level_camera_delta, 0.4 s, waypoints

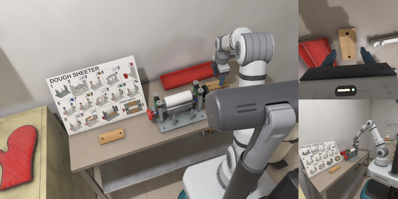R 281 882 885, 0 100 1, 18 1 -98, 72. Base. Camera 1697, -8 75 65, 99 10 0

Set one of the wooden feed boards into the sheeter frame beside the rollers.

R501545500
